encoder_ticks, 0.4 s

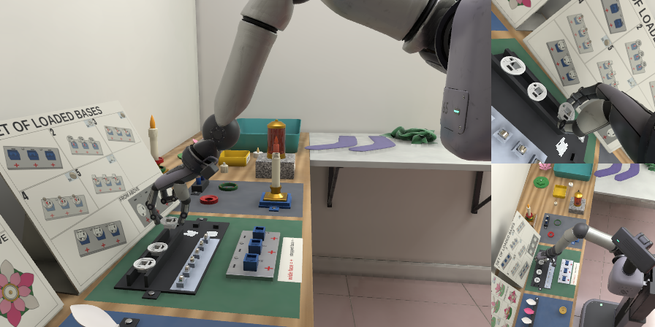R joints 119 2 0 97 -4 18 0, 567 -153 59, 4 0 -100, 100 3 4, 32, tips 13 17 105, 20 61 105, 5 61 105, -8 35 50. Torso joints 811. Base. Camera 303 532 353, 16 -96 -25, -99 -16 -1
3398,2073,2050,3155,2000,2255,2053,32,13,17,105,20,61,105,5,61,105,-8,35,50,811,0,0,2048

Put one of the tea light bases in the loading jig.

3462,2241,1999,3358,1547,2525,1908,30,13,18,105,19,61,105,6,61,105,-8,34,53,812,0,0,2048
